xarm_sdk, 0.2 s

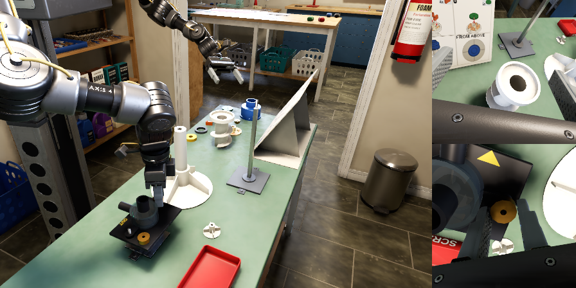R 431 -328 845, 0 0 -100, -25 97 0, 30. L 549 246 985, 53 -74 -41, -76 -63 17, 110. Base. Camera 649 -891 1356, -11 86 -51, 99 14 2
right.set_servo_cartesian([431.5, -327.9, 845.0, 179.8, -0.2, -165.7])
right.set_gripper_position(231)
left.set_servo_cartesian([549.4, 246.3, 984.9, 157.9, -63.5, -30.3])
left.set_gripper_position(850)
base.move(0.0, 0.0, 0.0)

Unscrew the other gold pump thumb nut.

right.set_servo_cartesian([431.1, -326.5, 844.9, 179.8, -0.2, -154.7])
right.set_gripper_position(123)
left.set_servo_cartesian([549.5, 246.3, 984.8, 157.9, -63.5, -30.3])
base.move(0.1, 0.0, 0.0)
